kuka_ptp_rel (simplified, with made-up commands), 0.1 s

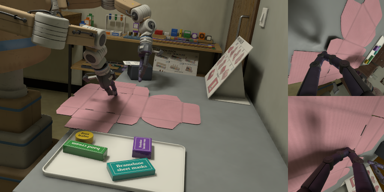R joints 86 8 -98 88 -49 -13 69, 433 44 788, 22 48 -85, -14 88 46, 0, tips 0 26 137, 0 33 156. L joints 105 32 -120 70 -42 38 -99, 523 202 856, 8 -54 -84, 45 -73 51, 0, tips 0 -25 137, 0 -33 157. Torso joints 410. Base. Camera 708 -1078 1212, -13 93 -33, 98 17 10

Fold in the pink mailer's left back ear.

L: PTP_REL {A1 -1.93, A2 0.69, A3 2.71, A4 0.90, A5 -1.29, A6 -4.67, A7 8.56}
L: SET_index({index_x 0.0, index_y -1.7, index_z 0.1})
